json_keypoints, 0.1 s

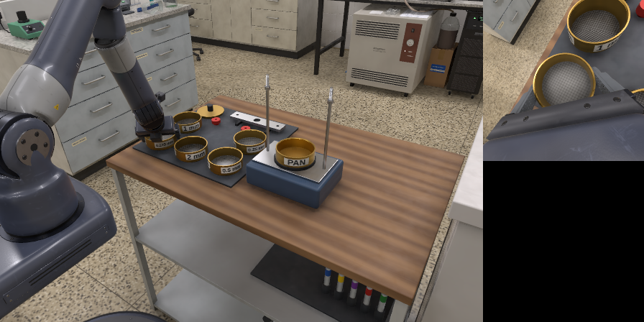R 541 186 32, 48 45 -75, 68 -74 -1, 103. Base. Camera -146 -687 628, 66 52 -55, 59 -80 -4
{"arm": {"points": [482.7, 131.7, 122.0, 499.2, 230.9, 32.2, 582.2, 140.2, 31.5]}, "base": [0.0, 0.0, 0.000]}

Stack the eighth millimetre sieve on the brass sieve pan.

{"arm": {"points": [482.7, 132.0, 132.9, 502.6, 227.5, 43.1, 579.0, 144.2, 42.5]}, "base": [0.0, 0.1, 0.000]}
